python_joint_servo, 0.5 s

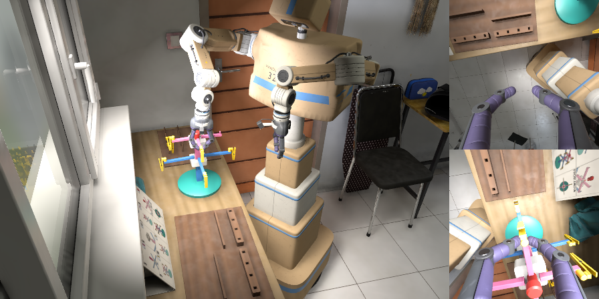R joints 110 14 -128 91 -58 15 -142, 438 -198 286, 6 -3 -100, 61 -79 7, 6, tips 0 -11 144, 0 11 146. L joints 114 12 -109 106 -70 18 -132, 356 120 350, 0 -1 -100, -72 -70 0, 27, tips 0 22 146, 0 -22 147. Torso joints 607. Base. Camera 1419 688 1177, -65 -51 -57, -61 79 -1
right.servo_j([1.927, 0.243, -2.237, 1.593, -1.004, 0.255, -2.474])
right.gripper.move(0.006)
right.move_thumb(0.000, -0.011, 0.144)
right.move_index(0.000, 0.011, 0.146)
left.servo_j([1.982, 0.202, -1.899, 1.846, -1.224, 0.310, -2.310])
left.gripper.move(0.027)
left.move_thumb(0.000, 0.022, 0.146)
left.move_index(0.000, -0.022, 0.147)
torso.move(0.607)
base.move(0.000, 0.000, 0.000)

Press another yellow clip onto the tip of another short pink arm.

right.servo_j([1.927, 0.244, -2.237, 1.595, -1.004, 0.254, -2.474])
right.gripper.move(0.023)
right.move_thumb(0.000, -0.022, 0.145)
right.move_index(0.000, 0.022, 0.146)
left.servo_j([1.982, 0.202, -1.899, 1.844, -1.224, 0.310, -2.311])
left.gripper.move(0.028)
